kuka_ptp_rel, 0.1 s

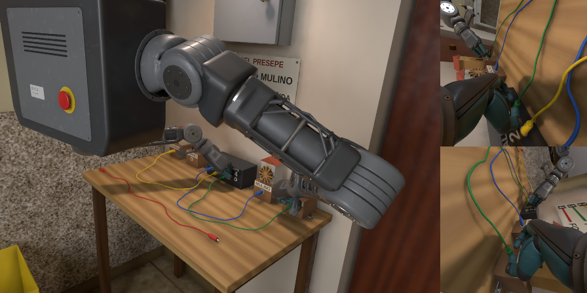R joints 18 63 -51 104 61 -17 -62, 517 -276 801, 63 -12 -76, 19 98 0, 7, tips 18 31 107, 18 62 108, 7 43 72, -10 41 63. L joints 24 18 -42 87 42 -50 -82, 576 25 801, 66 2 -75, 16 97 17, 7, tips 19 -31 107, 18 -63 108, 7 -44 69, -10 -41 60. Torso joints 381. Base. Camera -394 -597 1308, 79 53 -32, 57 -82 6

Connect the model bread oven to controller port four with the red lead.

R: PTP_REL {A1 -0.60, A2 0.79, A3 0.76, A4 1.40, A5 -0.75, A6 -0.51, A7 1.40}
R: GRIP(8.1)
R: SET_thumb({thumb_x -0.9, thumb_y -1.6, thumb_z 0.1})
R: SET_index({index_x -1.2, index_y 2.6, index_z 0.7})
L: PTP_REL {A1 -0.33, A2 0.56, A3 0.24, A4 1.72, A5 -0.51, A6 -1.09, A7 1.14}
L: GRIP(8.3)
L: SET_thumb({thumb_x -1.3, thumb_y 2.1, thumb_z 0.1})
L: SET_index({index_x -0.5, index_y -1.4, index_z 0.1})
L: SET_middle({middle_x 0.0, middle_y 0.1, middle_z 1.2})
L: SET_ring({ring_x 0.0, ring_y 0.6, ring_z 2.3})
